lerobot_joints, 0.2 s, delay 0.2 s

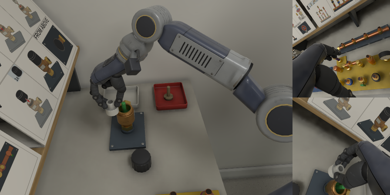R joints 9 36 38 83 -9 -76 -22, 525 -477 179, 0 -1 -100, 89 -46 0, 14, tips 15 33 124, 24 61 125, 7 63 125, -10 43 56, -22 42 51. L joints -71 35 31 104 -40 -98 21, 425 -52 263, 0 0 -100, -100 0 0, 96, tips 15 12 123, 21 -106 124, 4 -106 125, -13 -107 122, -28 -104 102. Torso joints 672. Base. Camera 582 4 591, -23 -73 -65, -94 35 -6
{"right_j1.pos": 8.8, "right_j2.pos": 36.1, "right_j3.pos": 37.9, "right_j4.pos": 83.0, "right_j5.pos": -9.2, "right_j6.pos": -76.3, "right_j7.pos": -21.6, "right_grip.pos": 15, "right_thumb_x.pos": 15.3, "right_thumb_y.pos": 32.6, "right_thumb_z.pos": 124.1, "right_index_x.pos": 24.2, "right_index_y.pos": 61.5, "right_index_z.pos": 125.4, "right_middle_x.pos": 6.7, "right_middle_y.pos": 62.6, "right_middle_z.pos": 124.8, "right_ring_x.pos": -10.0, "right_ring_y.pos": 43.0, "right_ring_z.pos": 55.8, "right_little_x.pos": -21.9, "right_little_y.pos": 41.7, "right_little_z.pos": 51.1, "left_j1.pos": -71.0, "left_j2.pos": 34.7, "left_j3.pos": 30.8, "left_j4.pos": 103.8, "left_j5.pos": -40.3, "left_j6.pos": -98.4, "left_j7.pos": 21.1, "left_grip.pos": 100, "left_thumb_x.pos": 15.0, "left_thumb_y.pos": 12.0, "left_thumb_z.pos": 123.1, "left_index_x.pos": 21.1, "left_index_y.pos": -105.7, "left_index_z.pos": 124.2, "left_middle_x.pos": 4.0, "left_middle_y.pos": -106.2, "left_middle_z.pos": 125.3, "left_ring_x.pos": -12.5, "left_ring_y.pos": -106.9, "left_ring_z.pos": 121.5, "left_little_x.pos": -28.2, "left_little_y.pos": -104.4, "left_little_z.pos": 102.2, "t1.pos": 672.2, "forward.pos": 0.0, "left.pos": 0.0, "turn_left.pos": 0.0}

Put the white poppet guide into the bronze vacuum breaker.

{"right_j1.pos": 15.6, "right_j2.pos": 36.4, "right_j3.pos": 39.4, "right_j4.pos": 83.9, "right_j5.pos": -5.5, "right_j6.pos": -79.2, "right_j7.pos": -29.5, "right_grip.pos": 0, "right_thumb_x.pos": 16.4, "right_thumb_y.pos": 45.4, "right_thumb_z.pos": 120.2, "right_index_x.pos": 23.0, "right_index_y.pos": 55.1, "right_index_z.pos": 123.2, "right_middle_x.pos": 6.3, "right_middle_y.pos": 56.0, "right_middle_z.pos": 122.1, "right_ring_x.pos": -10.3, "right_ring_y.pos": 42.5, "right_ring_z.pos": 55.7, "right_little_x.pos": -21.5, "right_little_y.pos": 41.7, "right_little_z.pos": 51.3, "left_j1.pos": -70.9, "left_j2.pos": 34.7, "left_j3.pos": 30.8, "left_j4.pos": 103.9, "left_j5.pos": -40.2, "left_j6.pos": -98.4, "left_j7.pos": 21.1, "left_grip.pos": 100, "left_thumb_x.pos": 15.0, "left_thumb_y.pos": 12.0, "left_thumb_z.pos": 123.1, "left_index_x.pos": 21.1, "left_index_y.pos": -105.7, "left_index_z.pos": 124.2, "left_middle_x.pos": 4.0, "left_middle_y.pos": -106.2, "left_middle_z.pos": 125.3, "left_ring_x.pos": -12.5, "left_ring_y.pos": -106.9, "left_ring_z.pos": 121.5, "left_little_x.pos": -28.2, "left_little_y.pos": -104.4, "left_little_z.pos": 102.2, "t1.pos": 672.2, "forward.pos": 0.1, "left.pos": 0.0, "turn_left.pos": 0.0}
